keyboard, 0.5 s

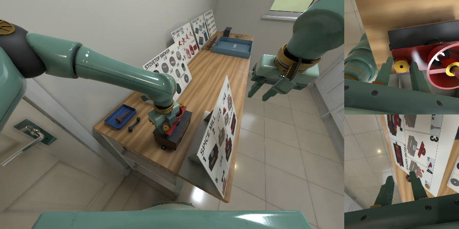R 276 238 286, 10 96 26, -93 0 38, 32. L -28 409 276, 1 100 1, 74 -1 67, 35. Base. Head 0 49. Camera 1408, 0 76 65, 100 0 0

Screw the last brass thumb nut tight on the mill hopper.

L> q1 x35
